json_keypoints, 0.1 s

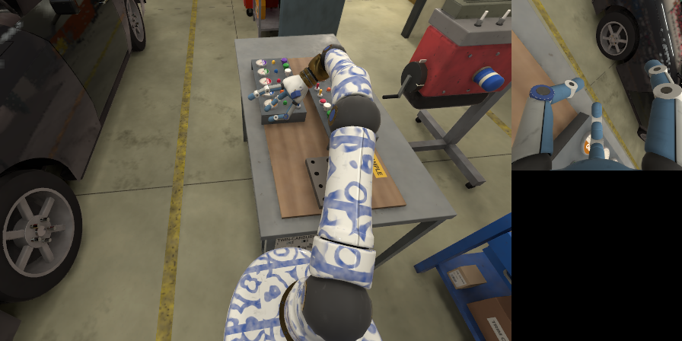R 653 8 1016, -6 77 -63, 84 38 38, 79, tips 0 -30 147, 71 41 146, -26 15 147. Base. Camera 14 141 1542, 60 -9 -80, -14 -99 0
{"arm": {"points": [659.4, -84.2, 1091.9, 610.9, -10.4, 996.8, 694.2, 26.9, 1034.6], "thumb": [0.0, -30.2, 146.8], "index": [71.1, 41.2, 146.4], "middle": [-25.7, 15.0, 146.6]}, "base": [0.0, 0.0, 0.000]}

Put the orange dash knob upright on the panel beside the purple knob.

{"arm": {"points": [659.0, -84.7, 1092.1, 610.6, -10.7, 997.1, 693.7, 26.4, 1034.8], "thumb": [0.0, -30.6, 146.7], "index": [71.2, 41.5, 146.4], "middle": [-26.4, 15.6, 146.5]}, "base": [1.7, -46.3, 0.000]}
